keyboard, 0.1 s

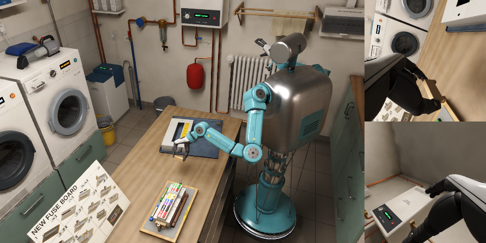R 534 720 1889, -40 22 89, -40 -91 5, 96, tips 15 -12 123, 21 106 124, 4 106 125. L -49 1027 1098, -20 90 -37, 87 -1 -49, 27, tips 16 -16 124, 16 -75 125, 5 -40 64. Base. Camera 2014, -2 58 81, 100 3 0

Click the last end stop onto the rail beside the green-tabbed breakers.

L> x15 B -8 15 2.2
